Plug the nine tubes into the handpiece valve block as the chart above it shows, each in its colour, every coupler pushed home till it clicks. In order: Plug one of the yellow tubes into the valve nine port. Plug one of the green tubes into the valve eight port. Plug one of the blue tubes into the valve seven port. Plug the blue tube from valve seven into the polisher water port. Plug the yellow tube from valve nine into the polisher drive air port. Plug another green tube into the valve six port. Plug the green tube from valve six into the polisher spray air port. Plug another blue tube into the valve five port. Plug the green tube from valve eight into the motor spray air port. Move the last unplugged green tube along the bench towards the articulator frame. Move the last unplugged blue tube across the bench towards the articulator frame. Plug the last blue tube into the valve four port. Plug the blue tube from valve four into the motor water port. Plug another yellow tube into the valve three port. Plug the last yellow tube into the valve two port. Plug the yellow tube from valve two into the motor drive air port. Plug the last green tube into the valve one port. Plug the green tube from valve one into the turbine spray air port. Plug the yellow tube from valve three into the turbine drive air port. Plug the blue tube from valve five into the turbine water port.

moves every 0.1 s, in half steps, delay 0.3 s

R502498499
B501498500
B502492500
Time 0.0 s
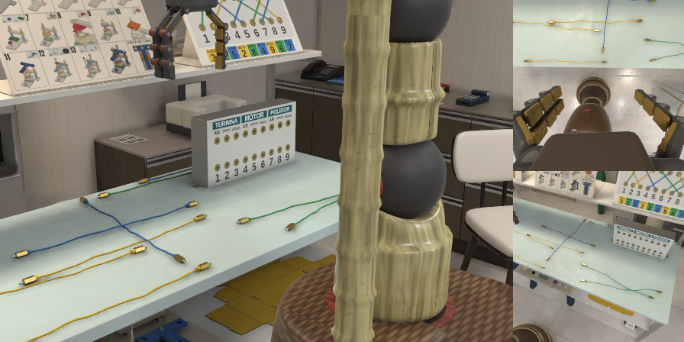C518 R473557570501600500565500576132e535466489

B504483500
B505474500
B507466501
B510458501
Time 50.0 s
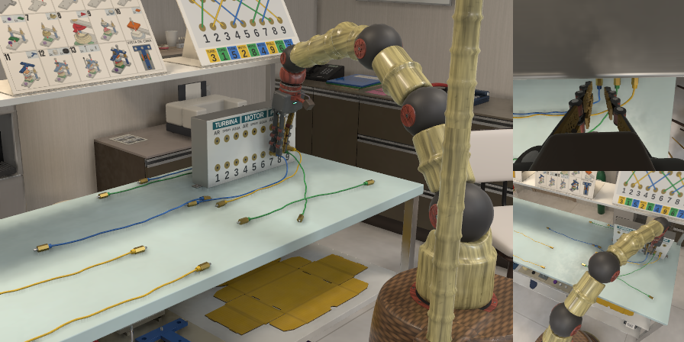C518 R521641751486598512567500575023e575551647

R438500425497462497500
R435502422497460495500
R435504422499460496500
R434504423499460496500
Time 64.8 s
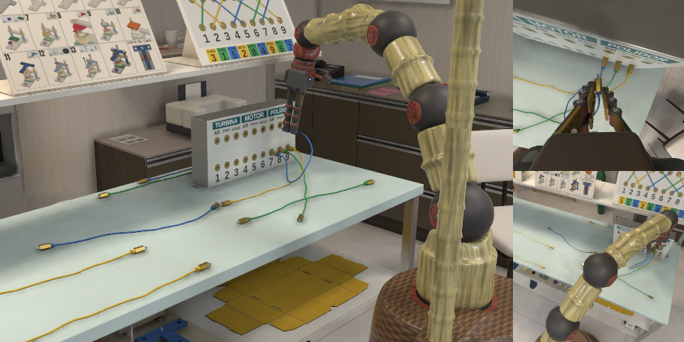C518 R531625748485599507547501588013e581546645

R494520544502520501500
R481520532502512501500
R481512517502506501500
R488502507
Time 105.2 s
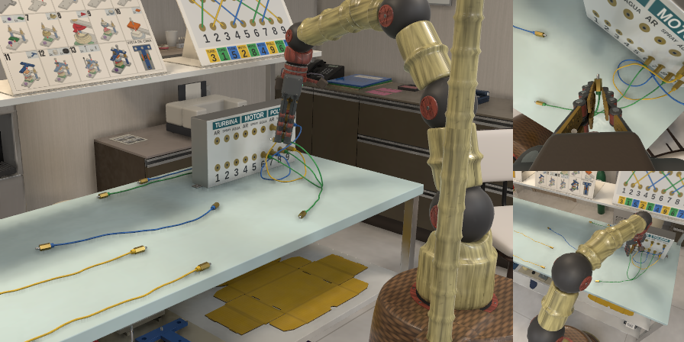C518 R523623716485599501513501599013e583533625

R533498597503540503500
R525506590503540503500
R509516577504536501500
R493524562504530501500
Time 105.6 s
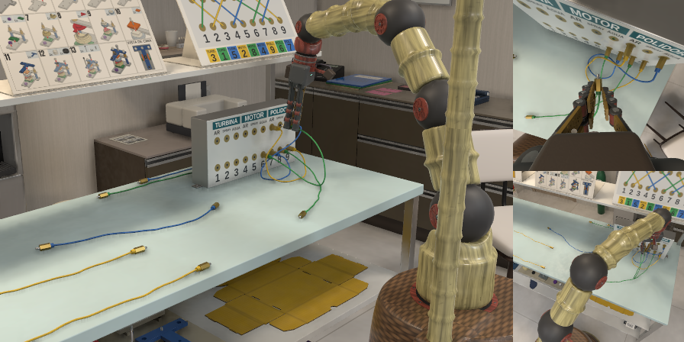C518 R531620739485599507544500590013e583541640

R481526545504522501500
R477520531502514501500
R481510515502506501500
R488502505
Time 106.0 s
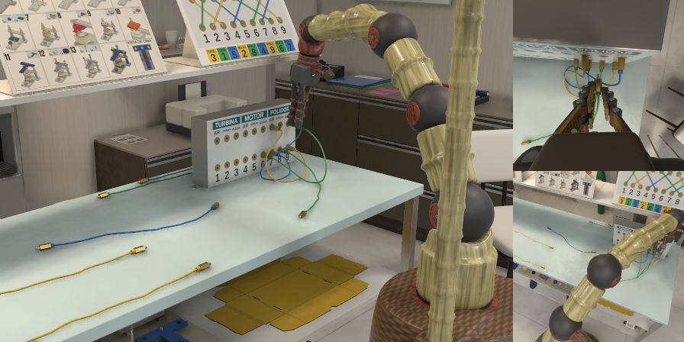C518 R533624754486598511562500578013e581548648

R494498498
R499496498
hold
hold
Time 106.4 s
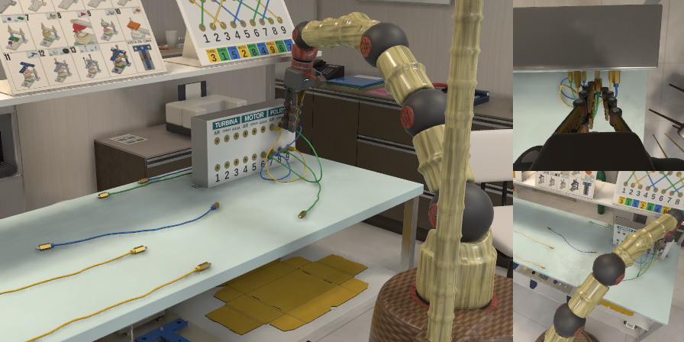C518 R529627759487598512567500574013e578553653

hold
hold
R498494493
R498494491
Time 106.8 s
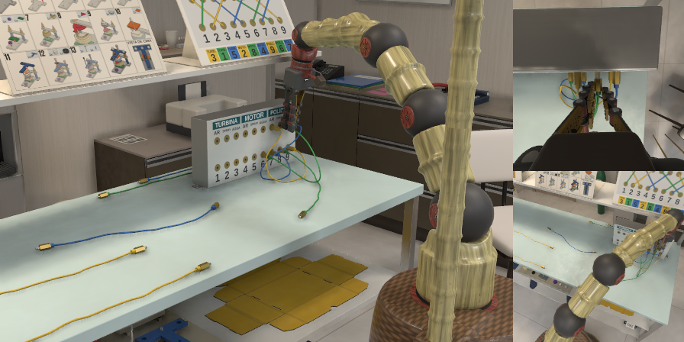C518 R529627759487598512567500574013e578553653

hold
hold
hold
R498498501
R495500505
